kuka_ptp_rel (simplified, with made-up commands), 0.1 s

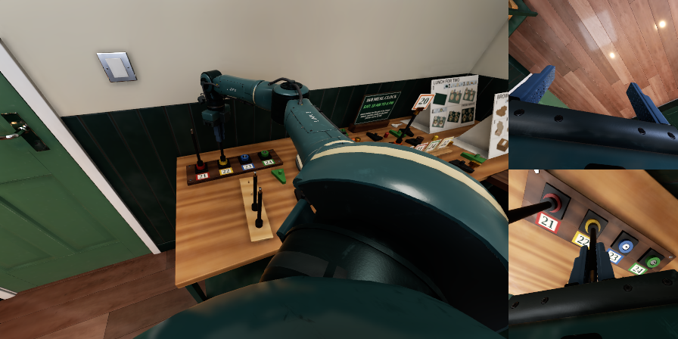R joints 95 50 -96 48 -86 91 -11, 563 -479 153, 0 1 -100, 16 -99 -1, 11. L joints -30 79 55 122 94 -115 32, 291 439 221, 0 0 -100, -12 99 0, 110. Torso joints 366. Base. Head -53 40. Camera 80 -68 504, 46 -61 -64, -80 -60 0

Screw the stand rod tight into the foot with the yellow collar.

R: PTP_REL {A1 -0.07, A2 -0.03, A3 0.12, A4 -0.09, A5 -0.05, A6 0.00, A7 12.77}
R: GRIP(0.0)
